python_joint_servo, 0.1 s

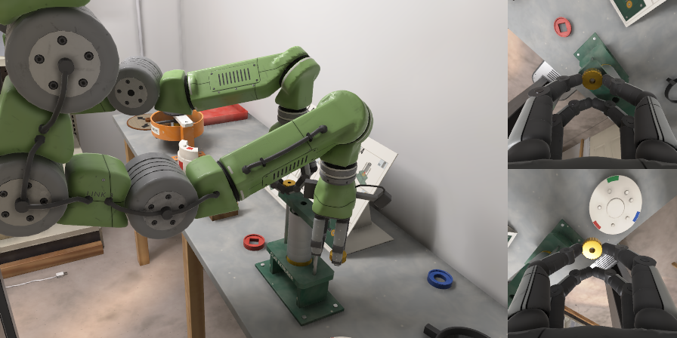R joints 3 -24 84 50 124 142 -105, 476 -222 232, 0 0 -100, -69 -72 0, 23, tips 19 -19 146, 18 20 146, -18 6 141, -18 -6 142. L joints -26 1 82 19 134 129 -65, 514 -13 248, -1 0 -100, 72 -70 0, 23, tips 19 19 146, 18 -20 146, -18 -6 141, -18 6 141. Torso joints 814. Base. Camera 23 -776 756, 42 78 -46, 89 -46 2
right.servo_j([0.060, -0.420, 1.466, 0.874, 2.171, 2.480, -1.833])
right.gripper.move(0.023)
right.move_thumb(0.019, -0.019, 0.146)
right.move_index(0.018, 0.020, 0.146)
right.move_middle(-0.018, 0.006, 0.141)
right.move_ring(-0.018, -0.006, 0.142)
left.servo_j([-0.450, 0.025, 1.434, 0.332, 2.340, 2.249, -1.129])
left.gripper.move(0.023)
left.move_thumb(0.019, 0.019, 0.146)
left.move_index(0.018, -0.020, 0.146)
left.move_middle(-0.018, -0.006, 0.141)
left.move_ring(-0.018, 0.006, 0.141)
torso.move(0.814)
base.move(0.000, 0.000, 0.000)

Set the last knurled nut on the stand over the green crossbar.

right.servo_j([0.060, -0.420, 1.475, 0.871, 2.165, 2.488, -1.839])
right.gripper.move(0.008)
right.move_thumb(0.019, -0.003, 0.139)
right.move_index(0.018, -0.005, 0.136)
right.move_middle(-0.018, -0.004, 0.137)
right.move_ring(-0.018, 0.003, 0.138)
left.servo_j([-0.441, -0.026, 1.468, 0.363, 2.333, 2.262, -1.626])
left.gripper.move(0.008)
left.move_thumb(0.019, 0.002, 0.139)
left.move_index(0.018, 0.005, 0.136)
left.move_middle(-0.018, 0.003, 0.137)
left.move_ring(-0.018, -0.003, 0.136)
torso.move(0.811)
